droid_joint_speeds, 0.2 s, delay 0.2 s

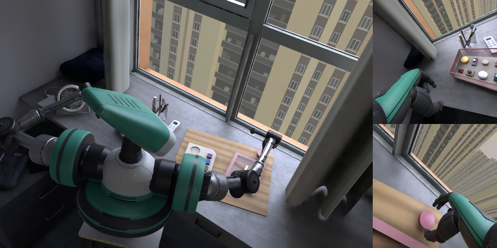R joints 50 44 -14 48 44 -57 -5, 618 -557 857, 0 0 -100, 97 -26 0, 63, tips 15 8 125, 23 86 125, 6 86 125, -10 40 66, -21 39 60. L joints 49 76 -34 130 58 -84 56, 453 282 1030, 0 -1 -100, -99 -17 0, 23, tips 15 -21 124, 15 -73 126, 7 -44 74, -10 -40 66, -22 -39 60. Torso joints 269. Base. Camera -625 -201 2046, 74 5 -67, 18 -98 13

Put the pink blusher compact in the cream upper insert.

[-0.10, -0.05, 0.02, -0.04, -0.02, 0.16, 0.04, 0.34, 0.000, 0.000, 0.000, 0.000, 0.000, 0.000, 0.000, 0.000, 0.000, 0.000, 0.000, 0.000, 0.000, 0.000, 0.000, 0.00, 0.00, 0.00, 0.00, 0.00, 0.00, 0.00, 0.75, 0.000, 0.000, 0.000, 0.000, 0.000, 0.000, 0.000, 0.000, 0.000, 0.000, 0.000, 0.000, 0.000, 0.000, 0.000, 0.000, 0.000, 0.000, 0.00]
